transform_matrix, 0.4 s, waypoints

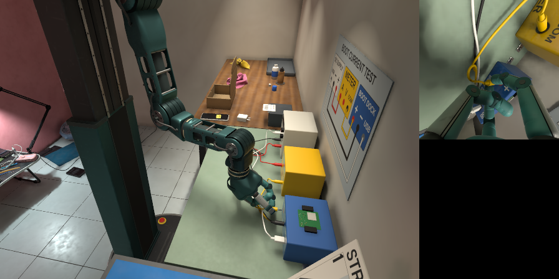R 479 -130 41, 67 2 -75, 75 3 67, 19, tips 0 29 104, 11 6 149, -11 6 148. Base. Camera 447 -690 629, -22 81 -54, 97 25 -2
matrix: -0.041 0.745 0.665 0.479 0.999 0.034 0.024 -0.130 -0.005 0.666 -0.746 0.041; gripper: 0.019; thumb: 0.000 0.029 0.104; index: 0.011 0.006 0.149; middle: -0.011 0.006 0.148
base: 0.000 0.000 0.000

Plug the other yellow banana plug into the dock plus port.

matrix: -0.041 0.745 0.666 0.488 0.999 0.034 0.024 -0.129 -0.005 0.666 -0.746 0.041; gripper: 0.004; index: -0.003 -0.002 0.139; middle: 0.003 -0.001 0.139
